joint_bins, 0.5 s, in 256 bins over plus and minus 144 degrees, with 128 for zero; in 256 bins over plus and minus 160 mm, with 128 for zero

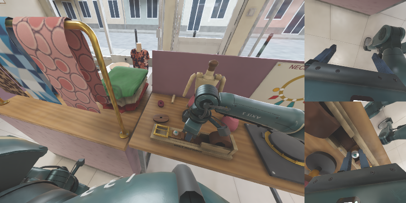R joints 80 30 -83 114 -98 95 16, 380 -73 826, 0 0 -100, -92 39 0, 23. L joints 70 89 -148 134 19 -46 77, 105 340 607, -1 0 -100, -1 -100 0, 110. Torso joints 283. Base. Camera 111 22 1220, 73 19 -65, 26 -97 0

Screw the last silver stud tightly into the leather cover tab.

128 128 128 128 128 128 129 88 128 128 128 128 128 128 128 255 128 128 128 128
